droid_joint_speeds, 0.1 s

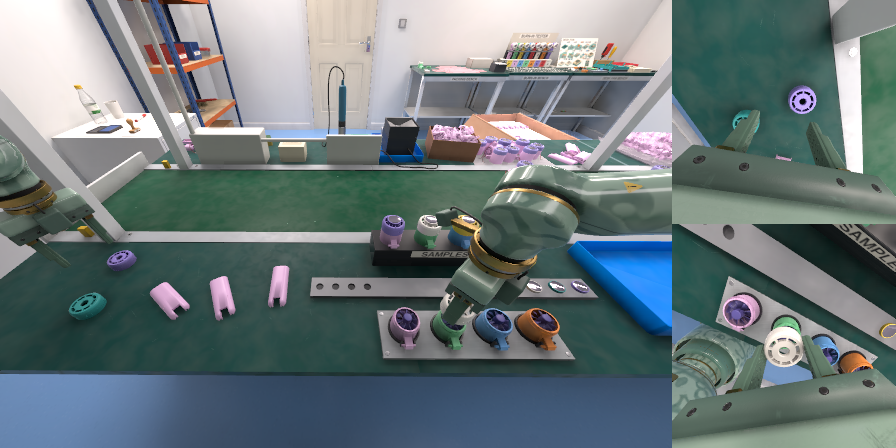R joints 135 52 -119 132 -107 88 -172, 422 -210 98, -1 0 -100, 65 -76 -1, 50. L joints 129 67 -121 72 132 -99 91, 552 541 93, 0 -1 -100, 86 -51 1, 66. Torso joints 169. Base. Head 0 42. Camera 231 0 456, 74 0 -67, 0 -100 0

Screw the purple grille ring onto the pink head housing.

[0.01, 0.01, 0.00, 0.02, 0.00, 0.00, 0.01, 0.60, -0.33, -0.29, 0.06, -0.41, 0.03, 0.25, -0.24, 0.40, 0.000, 0.000, 0.000, 0.00, 0.00, 0.00]
